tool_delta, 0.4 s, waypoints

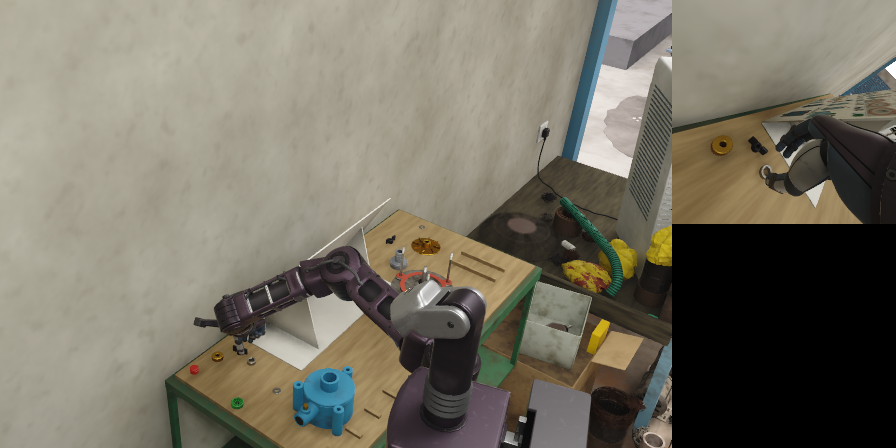R -158 1161 1266, 1 100 3, 24 -3 97, 28, tips 13 19 105, 20 60 105, 5 60 105, -8 33 55, -18 33 50. Base. Camera 1238, 2 54 84, 100 -5 0

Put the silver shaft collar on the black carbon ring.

R490510512500500507501t500499500i500500500m500500500r500500499l500500500 B500500500
